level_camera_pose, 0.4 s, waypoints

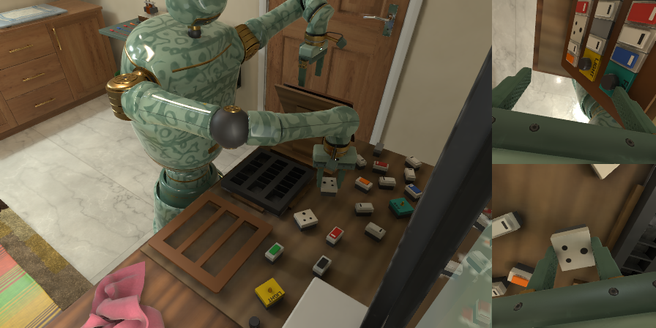R 236 654 702, 1 100 -1, -99 1 11, 45. L 214 490 1046, 0 100 0, -59 0 -80, 110. Base. Camera 740, -1 64 77, 100 1 0
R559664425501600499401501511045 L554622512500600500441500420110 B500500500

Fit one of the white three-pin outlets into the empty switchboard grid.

R552656433500600500440500580035
